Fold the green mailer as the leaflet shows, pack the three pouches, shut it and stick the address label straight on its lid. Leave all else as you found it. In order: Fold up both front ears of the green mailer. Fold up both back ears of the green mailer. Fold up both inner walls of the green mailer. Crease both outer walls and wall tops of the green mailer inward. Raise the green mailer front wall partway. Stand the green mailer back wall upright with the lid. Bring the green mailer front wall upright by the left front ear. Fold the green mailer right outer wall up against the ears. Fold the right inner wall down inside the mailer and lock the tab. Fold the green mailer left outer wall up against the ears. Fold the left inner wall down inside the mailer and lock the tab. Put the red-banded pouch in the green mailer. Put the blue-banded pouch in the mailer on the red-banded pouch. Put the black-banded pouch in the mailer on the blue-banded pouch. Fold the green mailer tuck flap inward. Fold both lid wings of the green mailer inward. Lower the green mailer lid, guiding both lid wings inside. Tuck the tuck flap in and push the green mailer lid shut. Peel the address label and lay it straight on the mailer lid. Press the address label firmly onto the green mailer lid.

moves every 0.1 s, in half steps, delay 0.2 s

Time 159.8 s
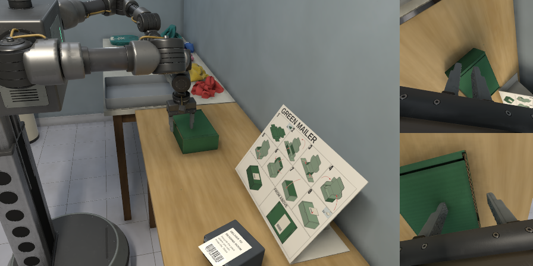C532 R489668522502600505405504469072e480573464 L478642580546588489577455456020e411563635

hold
hold
L500502500
hold
hold
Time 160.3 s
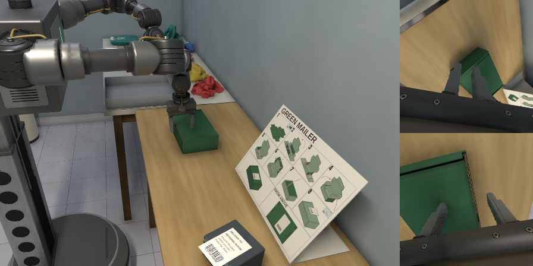C532 R489668522502600505405504469072e480573464 L478641581543590488578457454020e411563635

hold
hold
L502502500
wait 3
R500484500
R500462496
R502438482502498498500e509448471
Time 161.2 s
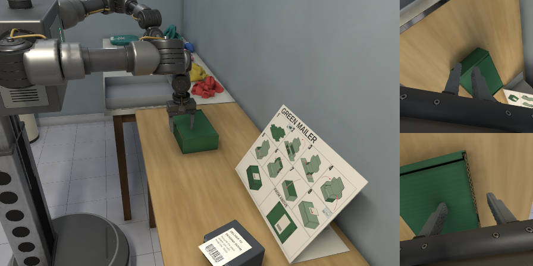C532 R489667522502600505405503469072e480572464 L478642581543590488578457454020e411563635

R504428462505496494497
R508444430509494493500
R513470405511494491500
R514484395513492489500
R514488393513492489500
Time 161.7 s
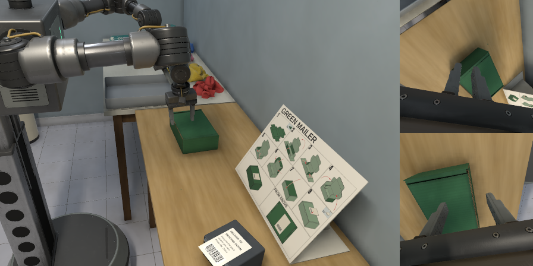C532 R490653508508599510407511466069e484561444 L478641582543590488578457454020e411563635

R514486395513492489500e493490361
R514486395513492487500
R512486395513492487500
R512486395513492489497
R514486395513492489500
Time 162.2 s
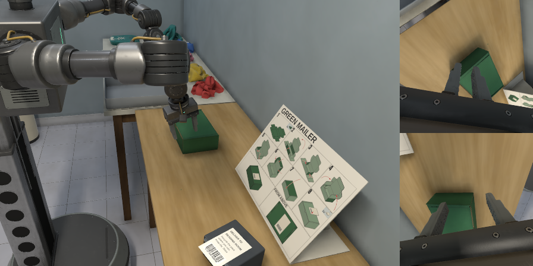C532 R494649480518595524412526461069e481561406 L478641582543590488578457454020e411563635

R514486395511492489500 L500500500
R514486395511494487500e422512370
R512488395513492487500e411514379
R512490395513492487500
R514496395513492489500
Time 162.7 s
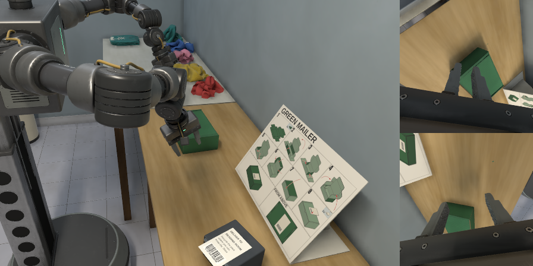C532 R498645451526589537418540459066e462564369 L478641581543590488578457454020e411563635

R516500393513492489500
R516504395513492487497
R514506395513492487500
R514508393513492487500
R516510395513492487500
